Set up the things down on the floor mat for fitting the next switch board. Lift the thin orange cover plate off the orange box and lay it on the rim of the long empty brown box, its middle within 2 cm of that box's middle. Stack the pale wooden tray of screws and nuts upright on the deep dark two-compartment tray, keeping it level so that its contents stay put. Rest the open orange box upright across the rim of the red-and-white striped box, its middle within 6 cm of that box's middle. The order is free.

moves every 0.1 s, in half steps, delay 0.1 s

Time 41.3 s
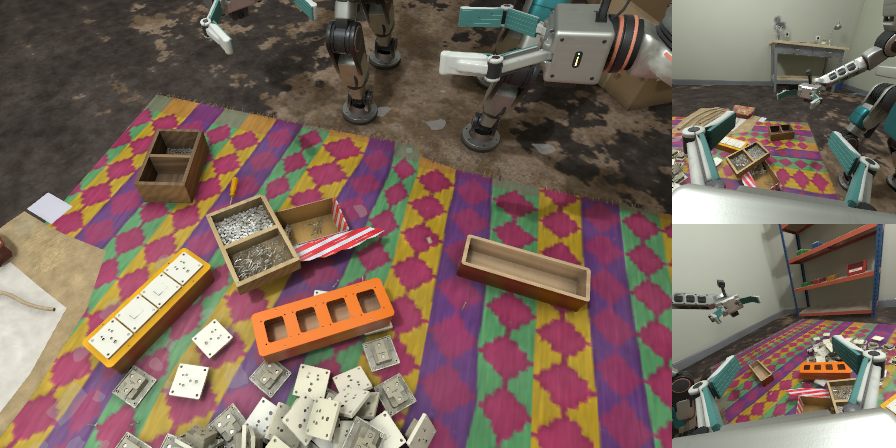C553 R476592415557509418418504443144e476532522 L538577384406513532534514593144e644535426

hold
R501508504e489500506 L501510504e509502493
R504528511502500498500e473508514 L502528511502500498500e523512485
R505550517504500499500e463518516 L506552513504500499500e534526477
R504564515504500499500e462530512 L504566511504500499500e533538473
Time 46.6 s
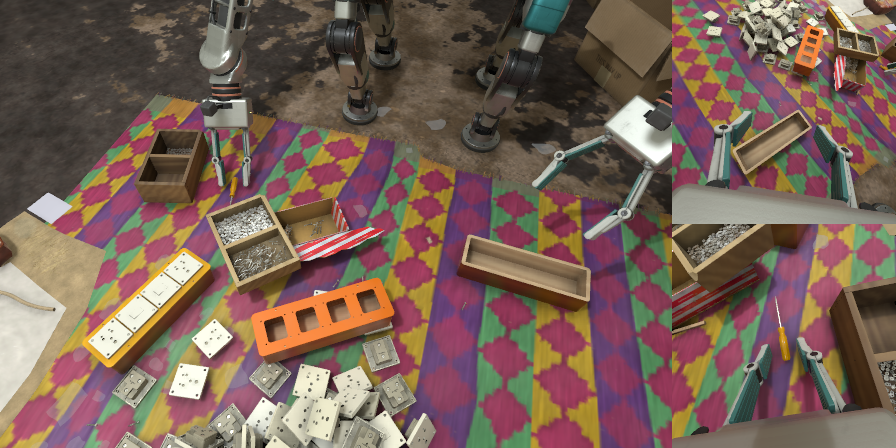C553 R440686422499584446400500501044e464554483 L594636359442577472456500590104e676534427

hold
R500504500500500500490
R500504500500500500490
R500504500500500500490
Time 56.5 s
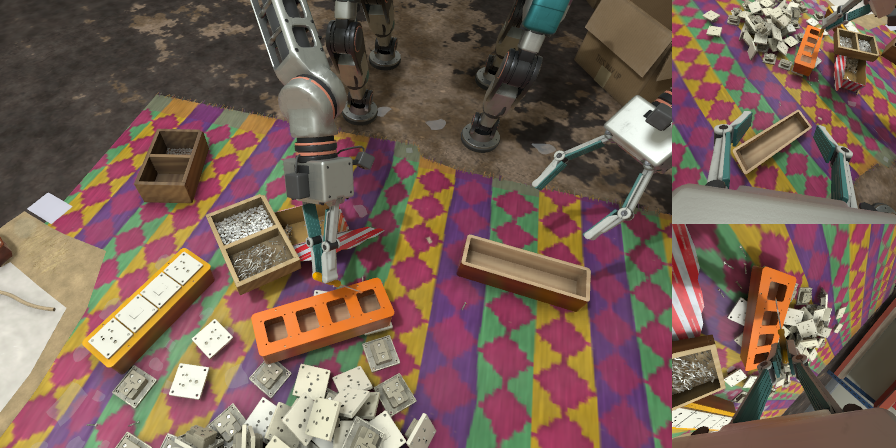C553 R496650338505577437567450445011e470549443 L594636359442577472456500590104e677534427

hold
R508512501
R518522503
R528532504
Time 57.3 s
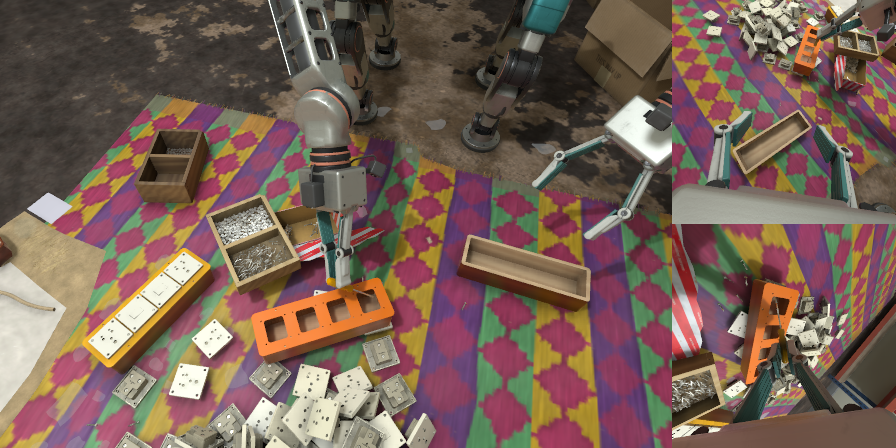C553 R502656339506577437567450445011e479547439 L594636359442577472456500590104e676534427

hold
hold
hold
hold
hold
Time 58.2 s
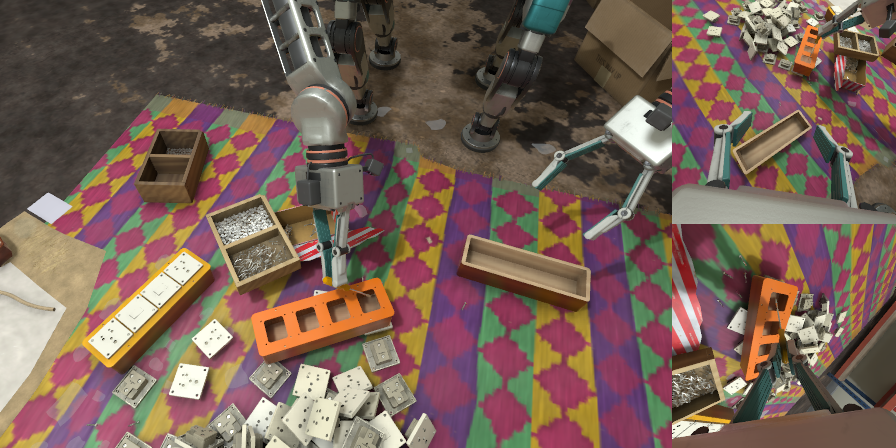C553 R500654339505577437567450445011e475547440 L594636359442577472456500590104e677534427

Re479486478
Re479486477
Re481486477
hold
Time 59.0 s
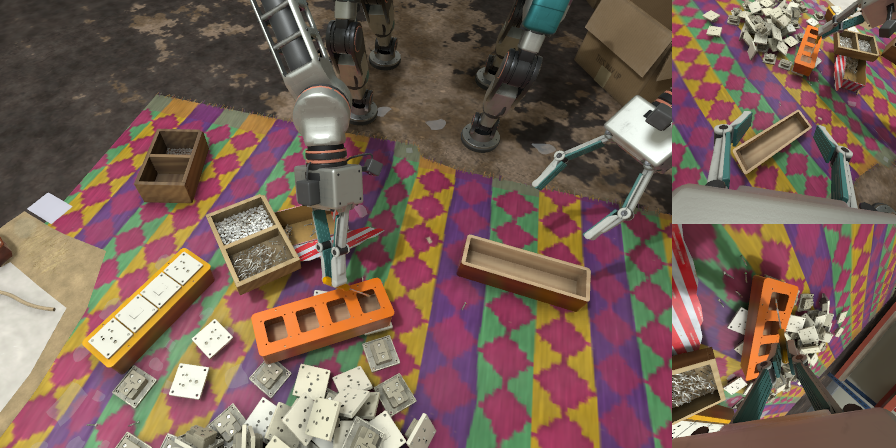C553 R499654339506577437567450445011e470544434 L594636359442577472456500590104e677534427

R515514504492490499500
R524520512490486498500
R529520519492486497500
R533512521496488497500
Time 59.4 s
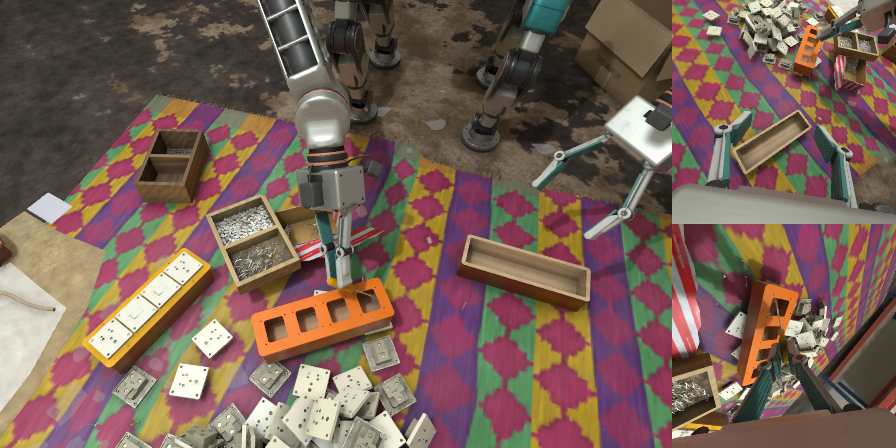C553 R502657340509575434569448451011e473545435 L594636359442577472456500590104e677534427

R535506524498488498500
R535502524500488498500
R533502523500488498500
R535500524500488498500
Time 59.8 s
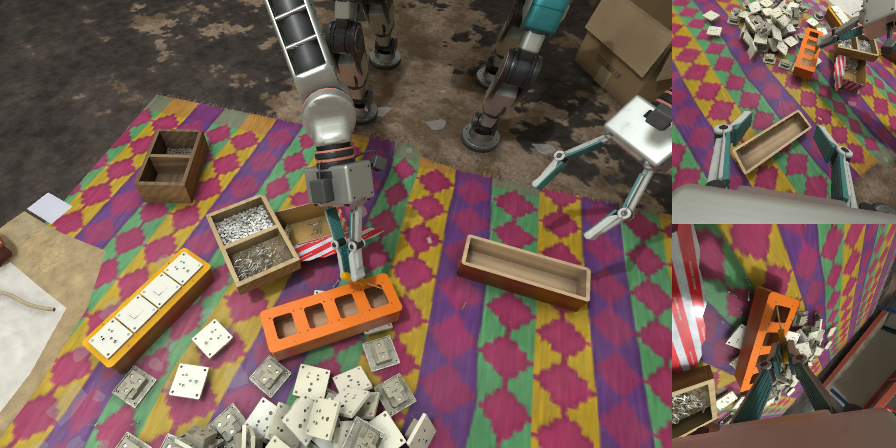C553 R508658343515574434572446456011e475546438 L594636359442577472456500590104e677534427

R535502524500488500500e491502507
R535500524500490500500e491502505
R533502523500490498500
R533500523500490498500
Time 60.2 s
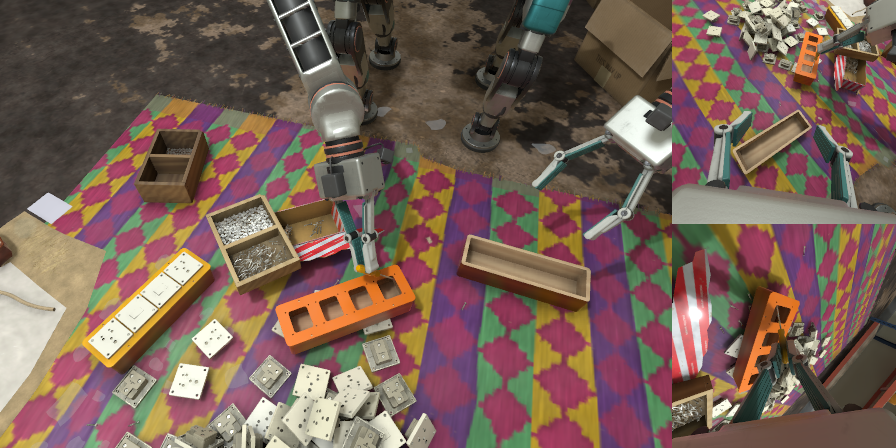C553 R514658347519574435575446461011e473547439 L594636359442577472456500590104e677534427

R531502521500490498500
R522500514
hold
hold
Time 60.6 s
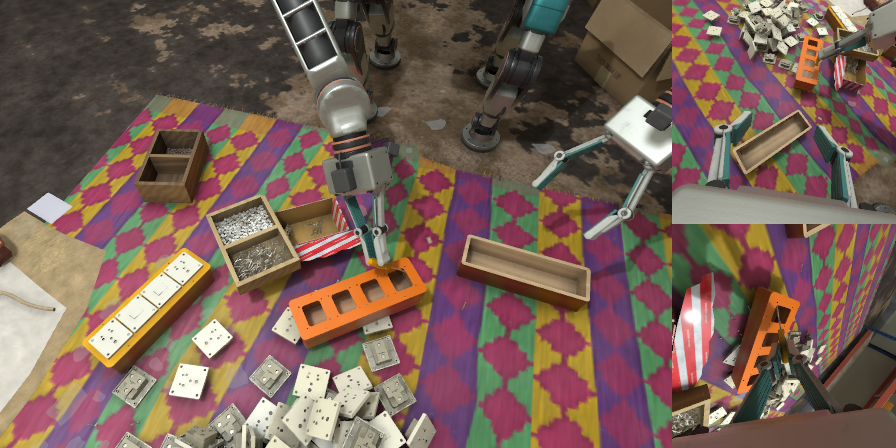C553 R518658351523574436576445465011e473548441 L594636359442577472456500590104e677534427

hold
R495492493
R488482488
R480474485
R473472490
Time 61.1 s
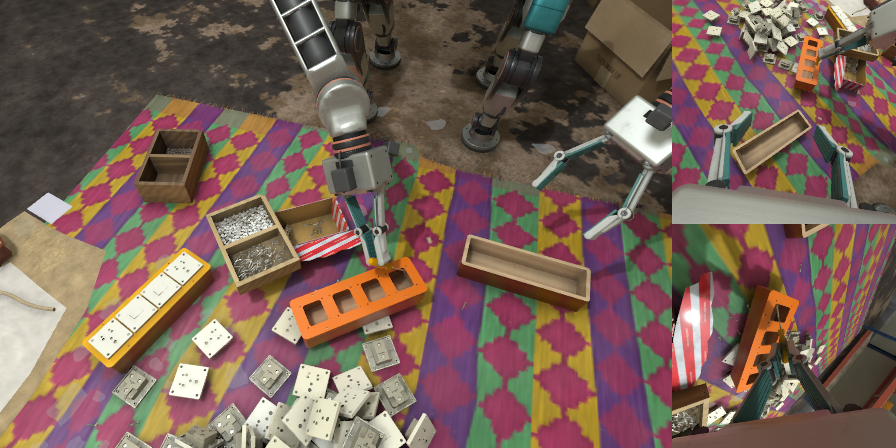C553 R518657350523573436576445465011e471547440 L594636359442577472456500590104e676534427

R458466495503504494500
R441462505504512488500
R426468517507520479500e407488528
R422480532508526473500e416494545
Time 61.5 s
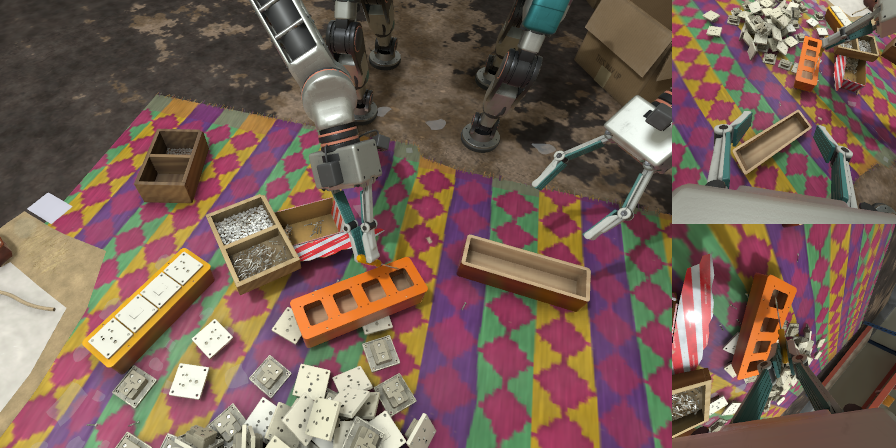C553 R511651349523574436574444462011e460545440 L594636359442577472456500590104e676534427

R421488540509530469500e426498557
R422492544509532469500e437500565
R422492542509534469500e443498566
R424494545509534467500e447496565
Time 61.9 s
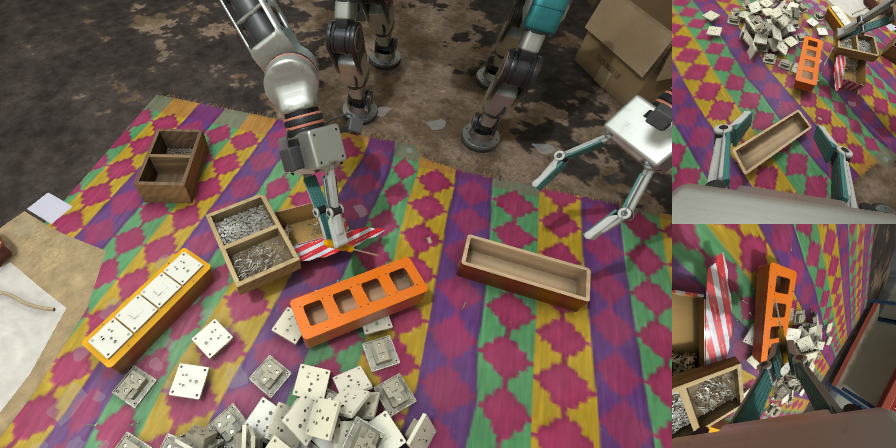C553 R498648355525573436556436448011e446544448 L594636359442577472456500590104e677534427

R422494544509534467500
R424496547509534469500
R428496547511534469500
R432498548511534471500
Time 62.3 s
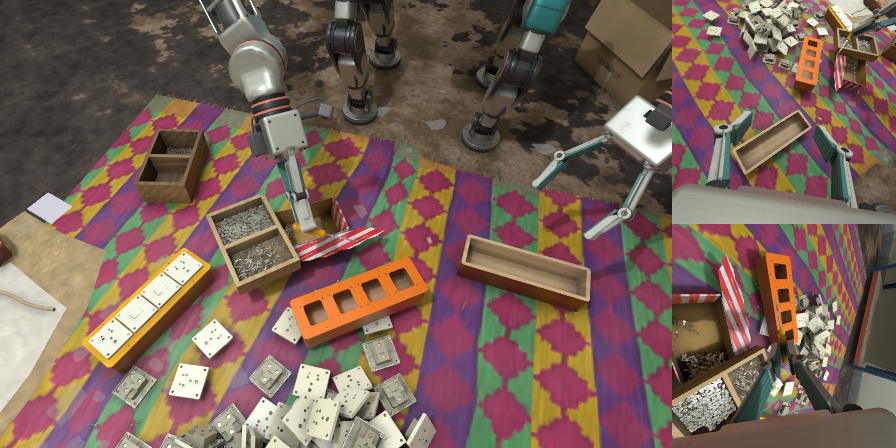C553 R485647363526572436532431435011e438543459 L594636359442577472456500590104e677534427

R434500548511534471500
R437502551511536471500
R439504553511536471500
R441504553511536471500
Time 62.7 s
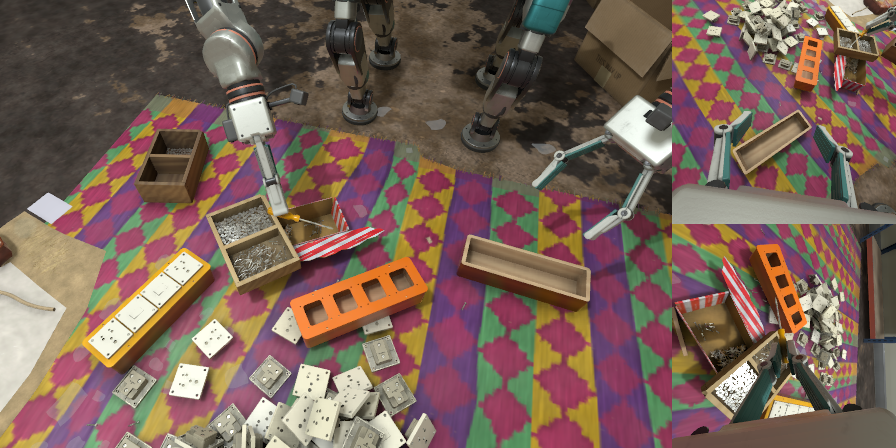C553 R474647371525572435506432427011e432542469 L594636359442577472456500590104e677534427

R445506556510536473500
R449508557510538473500
R452510559512538476500
R452512559510538475500e510502566
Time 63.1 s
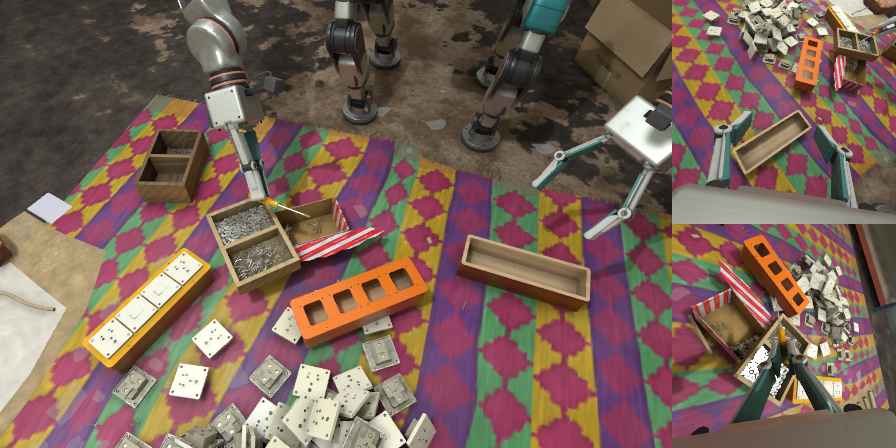C553 R464648380523572435479438424011e430541479 L594636359442577472456500590104e677534427

R454512560510538477500e514504567
R458514560510540477500e516504565
R460514561510540477500e519504562
R462516561510540477500e521502560
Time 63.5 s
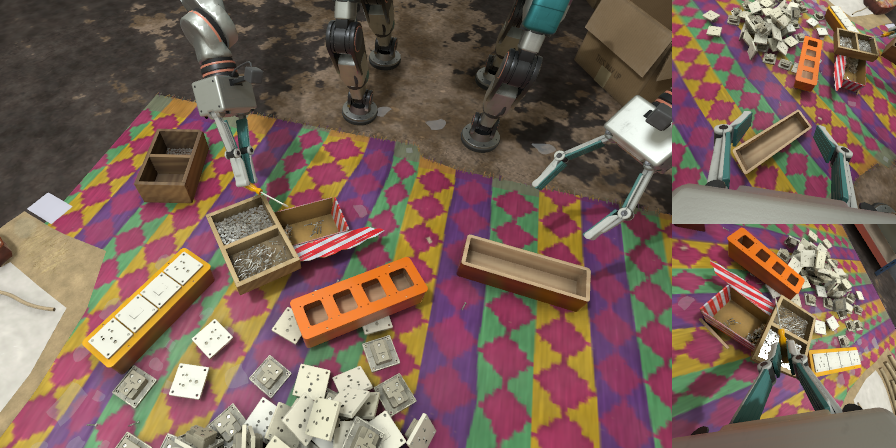C553 R457650390519573435454448428011e431541490 L594636359442577472456500590104e677534427

R464516563510540477500e523502556
R464518563510542477500e524502554
R466520561509542479500e524502550
R466522559507542479500e525502545
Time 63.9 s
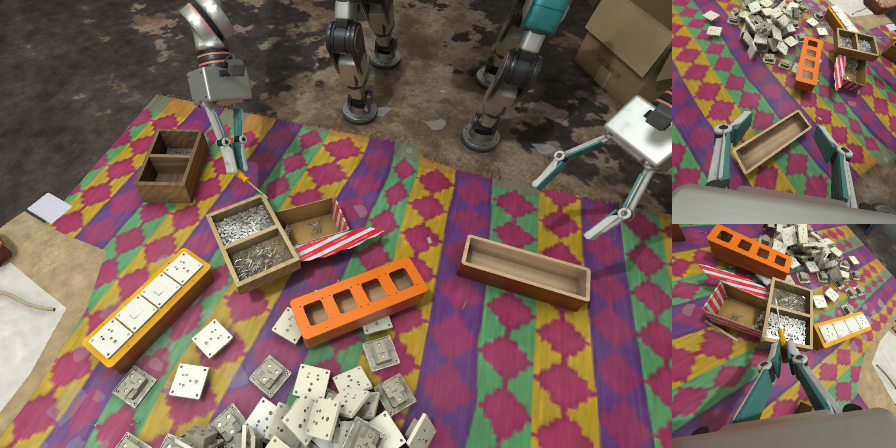C553 R450653401513575435431460439011e434541499 L594636359442577472456500590104e677534427

R469526556507540479500e527502537
R469530554508540477500
R472536552510540477500
R474542547509540479500
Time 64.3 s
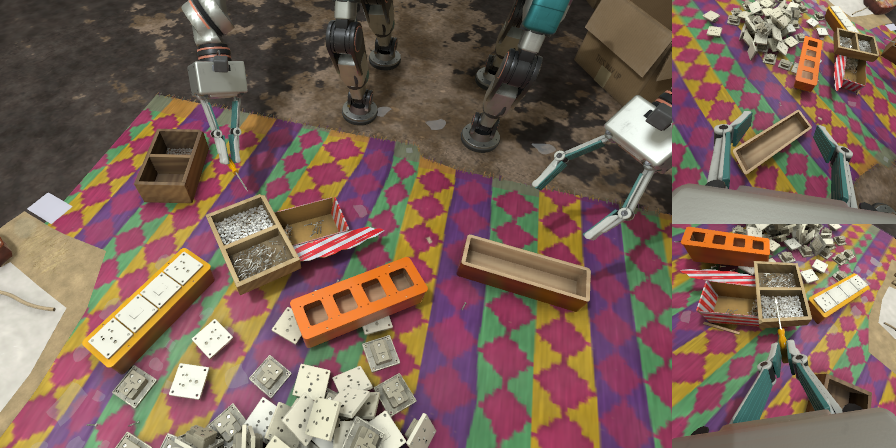C553 R445657411508577436414473456011e437541505 L594636359442577472456501590104e677534427

R480552539511540480500
R483564532513540480500
R490580523514540478500
R497590518516540478500
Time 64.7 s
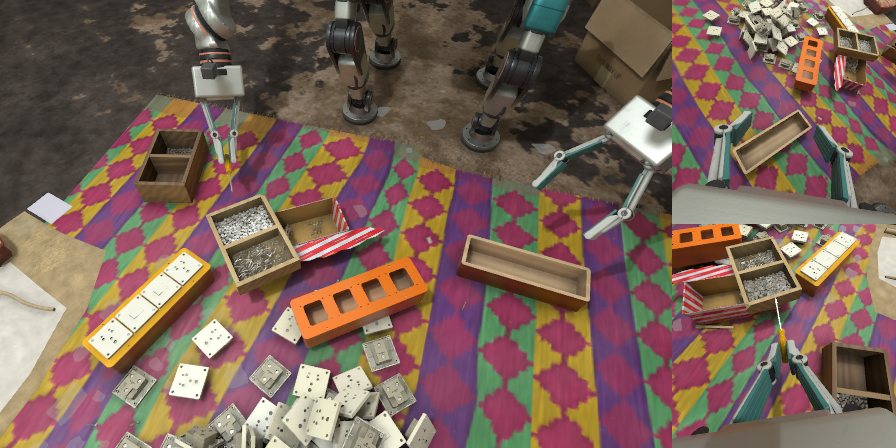C553 R441665418503580440404486477011e440543504 L594636359442577472456500590104e677534427

R498592512513534482500
R499586508512526488500
R493568505509516493500
R492550501
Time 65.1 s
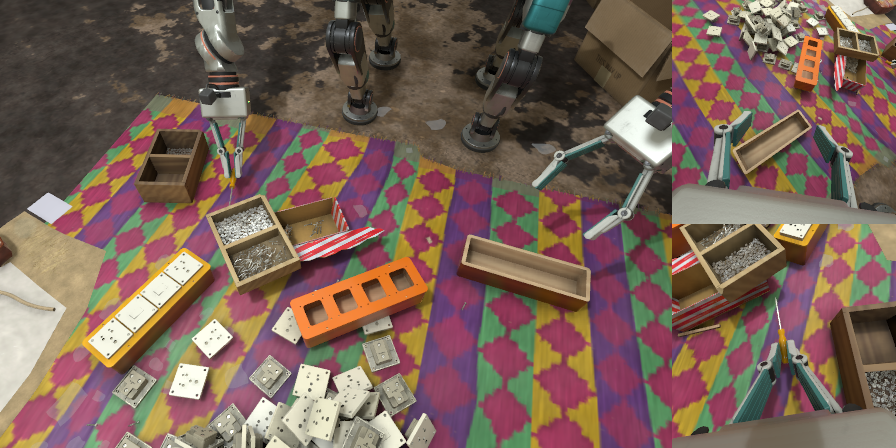C553 R441680421501583445400499497011e442547488 L594636359442577472456500590104e676534427

R492528499502502500500
hold
hold
hold
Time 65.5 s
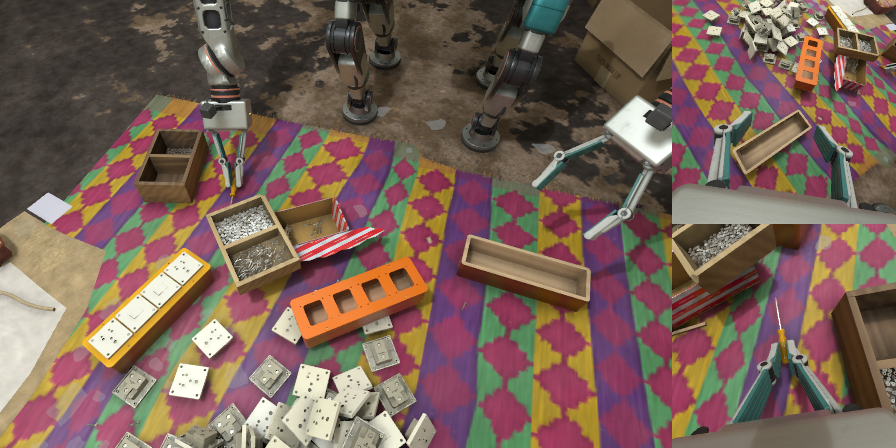C553 R440686421500584446400500500011e446549476 L594636359442577472456500590104e676534427

hold
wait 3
R502500502
hold
hold
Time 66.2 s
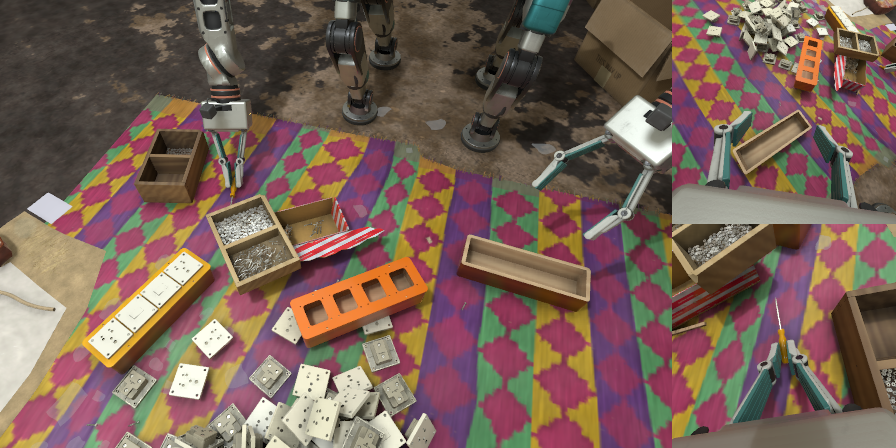C553 R440687421500584446400500500011e446549476 L594636359442577472456500590104e677534427

hold
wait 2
Le506492485
hold
hold
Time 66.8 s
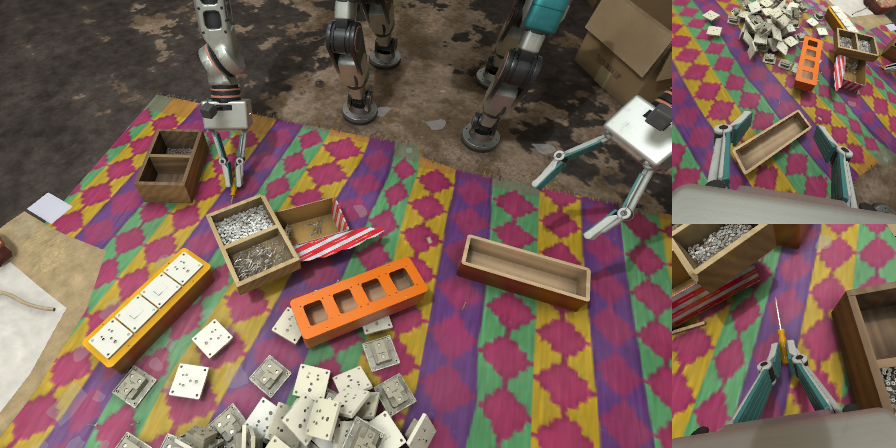C553 R440687421500584446400500500011e446549476 L594636360442577472456500590104e677534427

hold
hold
R500500498500500500523 L488504496500500500460
R500498500 L473508494500500500460
R501488506 L449516488500502500460
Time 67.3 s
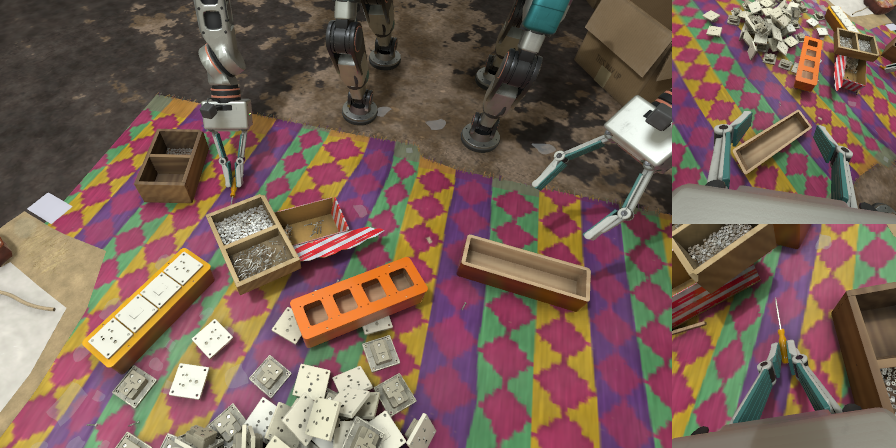C553 R440687421500584446400500500011e446549475 L594636359442577472456500590104e677533425

R500476512 L437520486
R500466514 L437518486500502500460
R500462512500500500500e472484577 L449516490500502500482
R500462510 L457512491
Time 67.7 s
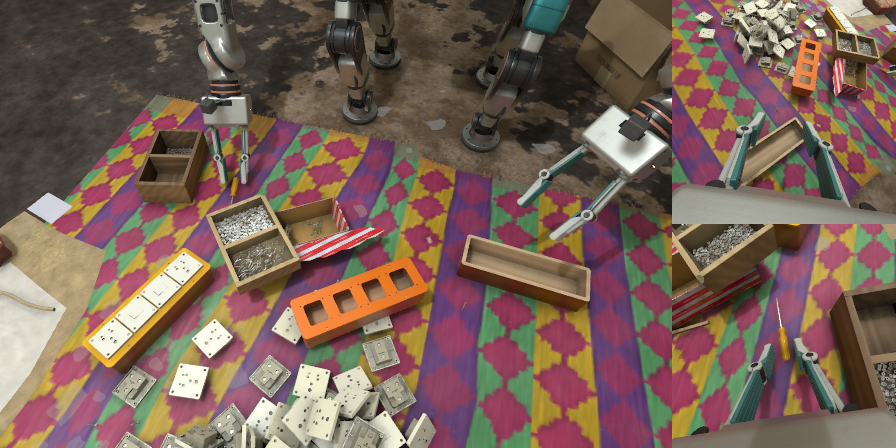C553 R441684422500585447400500500034e443548482 L585639357442577472457500590064e669539425

R505462507 L462512494
R505462507 L461512492
R502450500496496499500 L455516493
R491434494496492499500 L444520493500502500500e454524487
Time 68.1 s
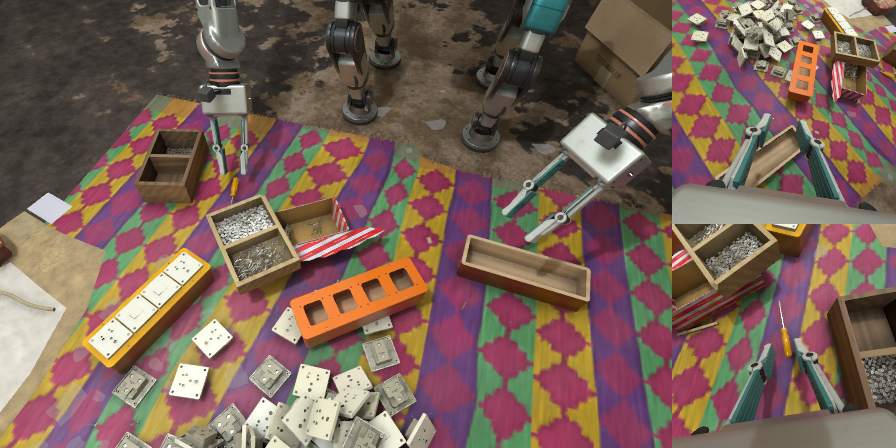C553 R442678424500585447400500500034e444547496 L577641356441576473458500591045e663543424

R489418482494488501500 L434522494
R490406462494482501500 L424528492
R493402442492476501500 L413536496500502500500
R498400421488470498500 L405538497
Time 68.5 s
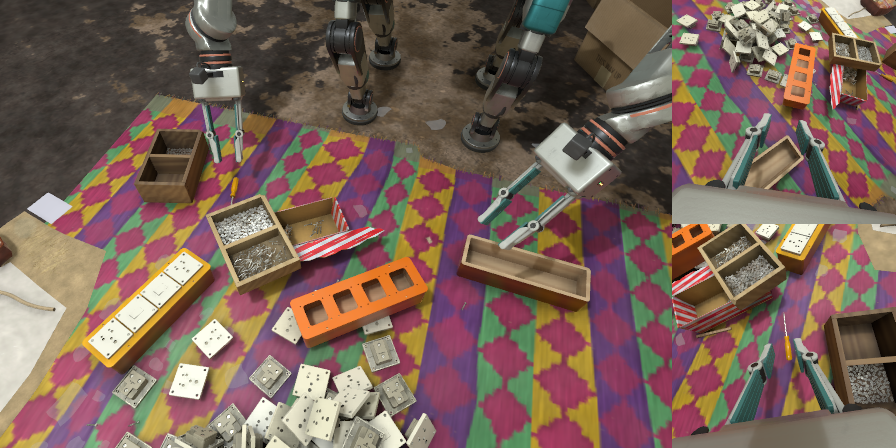C553 R440665422504584445400500493034e450545509 L567645355441576473459500591045e655548422

R508406412488466498500 L403540501500502500500
R529424405486464496500 L402542505500502500500
R549446405486466496500 L404544507500502500500
R571478408485468494500 L410542508500504500500
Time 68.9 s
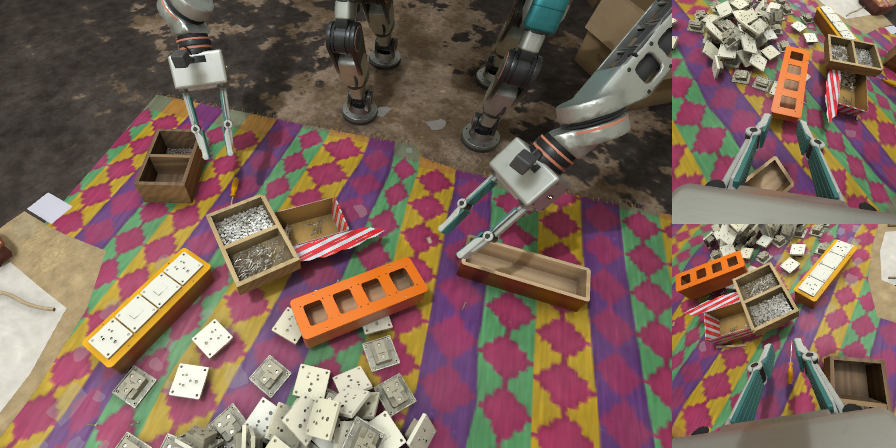C553 R441650408515580442403500475034e440541508 L551652355440576474460500592045e639553420

R588506415485474494500 L418538509e420506469
R594532428487478494500 L434532508e434502471
R595544438489484494500 L450524506e449500478
R580544452491488494500 L471514504500500500500e468500487
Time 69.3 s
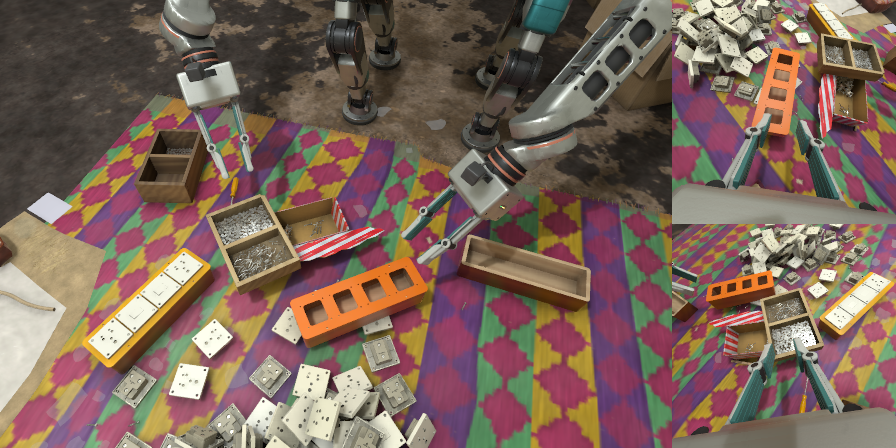C553 R454649393527574439409500460034e440545497 L536659356440576475462500592045e624554415

R562536465492492497500 Le485500496
R537522482
hold
hold
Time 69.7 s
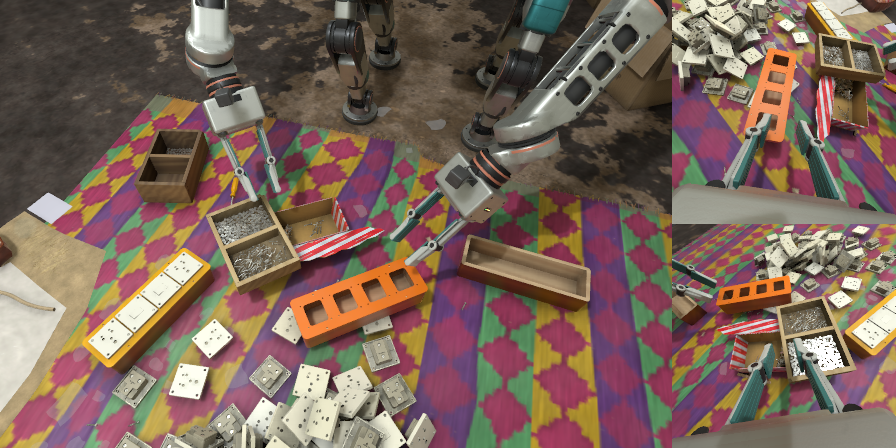C553 R466655386532571437411500454034e449550488 L533660357440576475462500592045e620554413

hold
hold
R500500500
R498500498
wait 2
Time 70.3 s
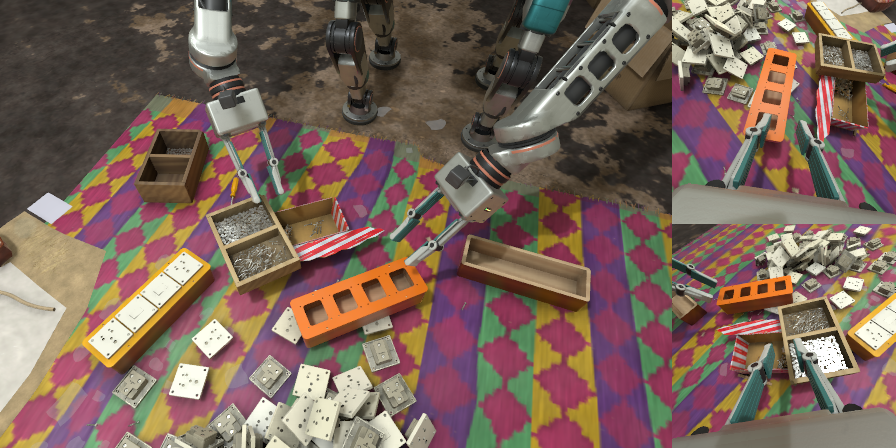C553 R466655386532571437411500454034e450550487 L533660357440576475462500592045e620554413

hold
hold
Le504498488
Le510494477
Le513492468
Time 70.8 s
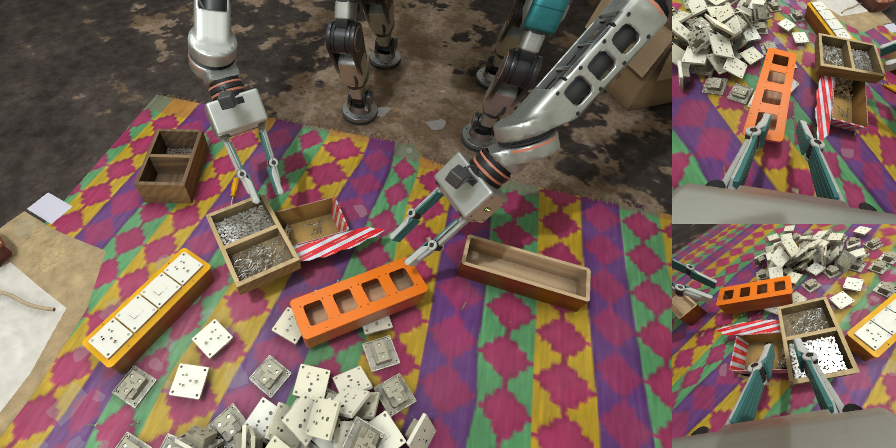C553 R466655386532571437411500454034e450550487 L533660357440576475462500592045e620554413

L500502500e514492466
Le513494472
hold
R498500500
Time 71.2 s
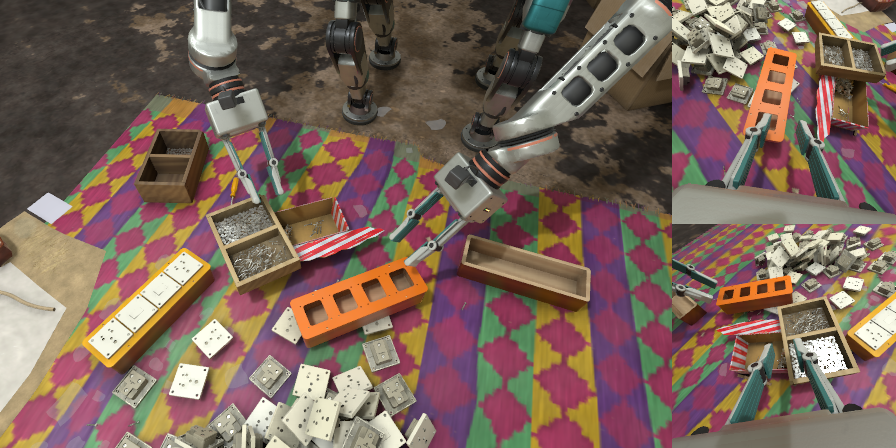C553 R466656386532571437411500454034e450550487 L533661357440576475461500592045e622553408

hold
hold
hold
R503512496 L496512499503500494500
R505524493 L490526496504500486500
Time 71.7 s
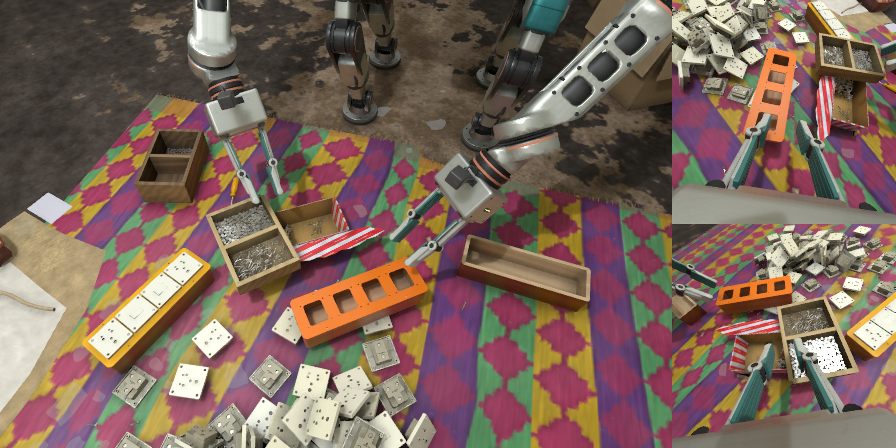C553 R466656386532571437411500454034e450551487 L533661357440576475461500592045e623553407

R508542487 L483542493510500477500
R509552483 L481550493513500468500e395488475
R510552485502498500500 L481544493515500466500e391478462
R508546485 L487534494513500468500
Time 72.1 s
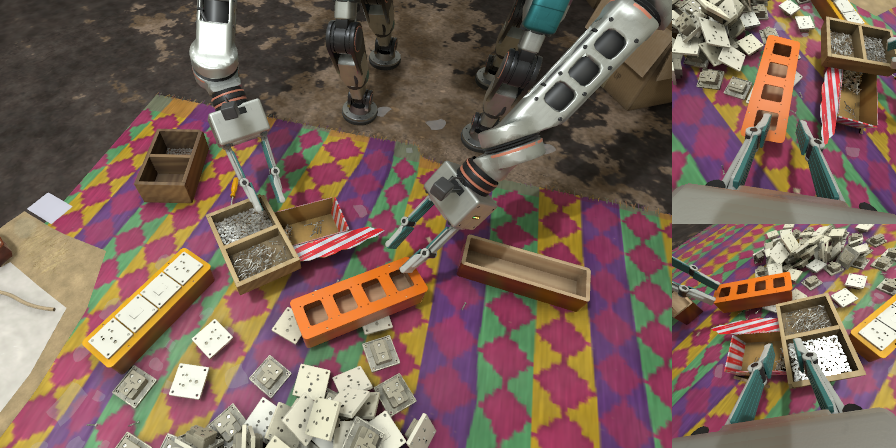C553 R467661384532571437411500454034e455553481 L531666356448583479462500592045e612553406

R506538491 L493522495510500475500
R505530493500500500500 L494516497507500481500
R505518495
hold
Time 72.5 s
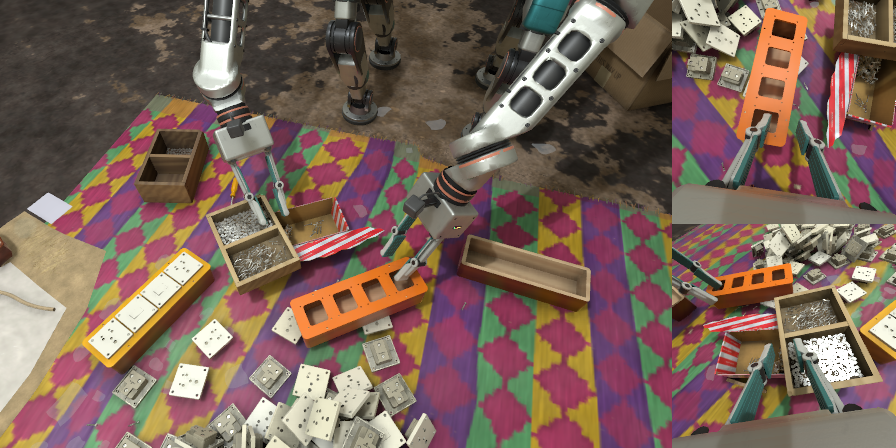C553 R468668382533571437412500453034e461554471 L529671355462591484462500592045e598549401

hold
hold
hold
hold
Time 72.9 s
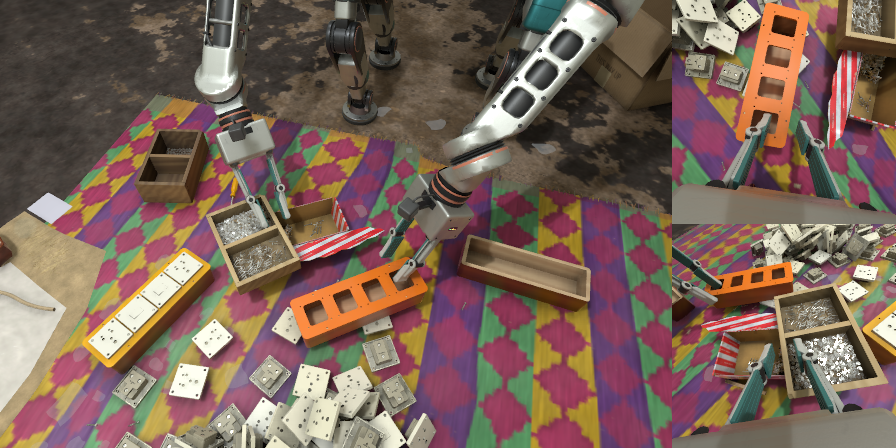C553 R469669381533571437411500453034e462554468 L528672355464592485462500592045e595548400

hold
hold
hold
hold
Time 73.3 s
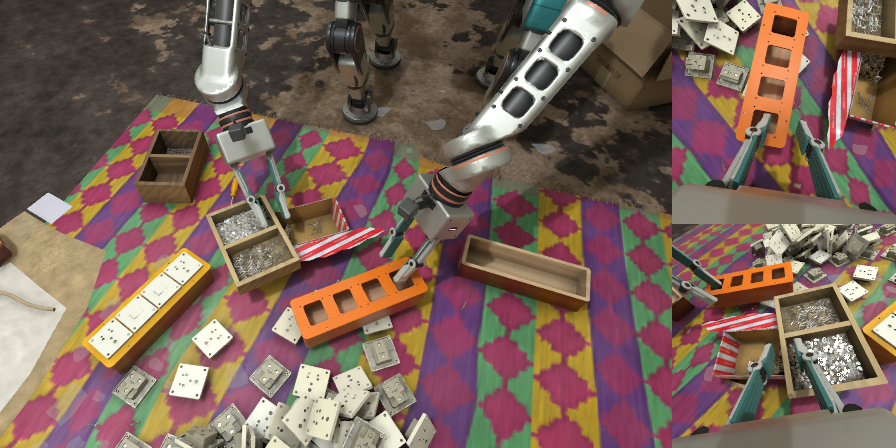C553 R469669381533571437411500454034e462554469 L528672355464592485462500592045e595548400

hold
hold
hold
hold
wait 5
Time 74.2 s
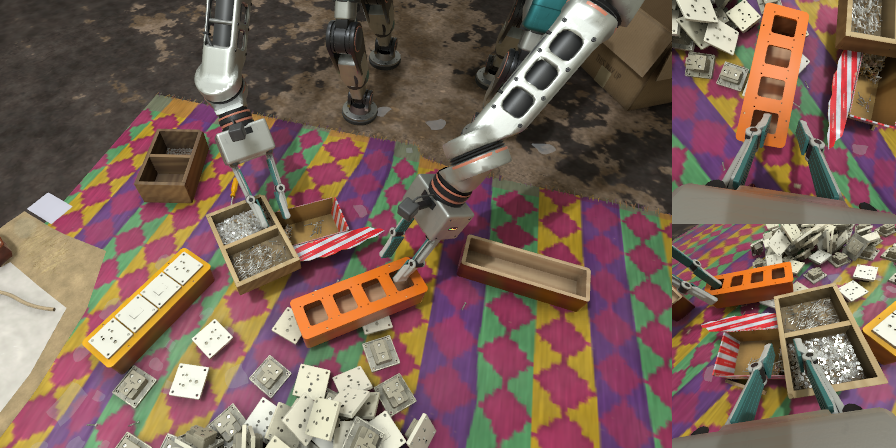C553 R469669381533571437411500454034e462554469 L528672355464592485462500592045e595548400

hold
hold
hold
hold
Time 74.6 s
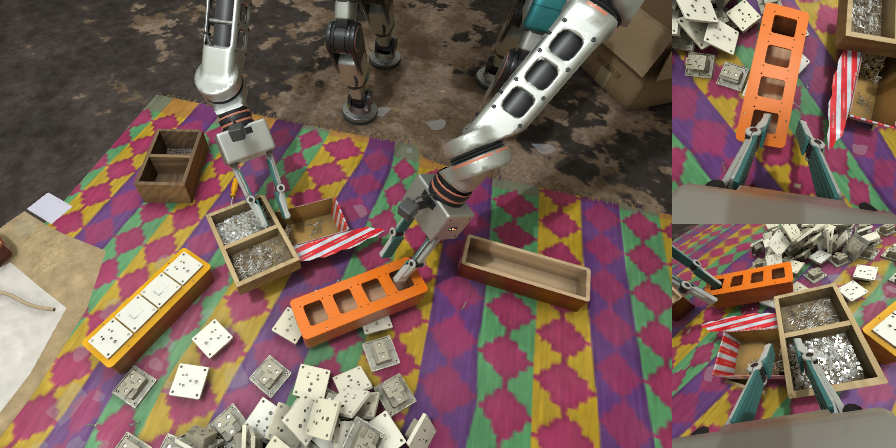C553 R469669381533571437411500454034e462554469 L528672355464592485462500592045e595548400

hold
hold
hold
hold
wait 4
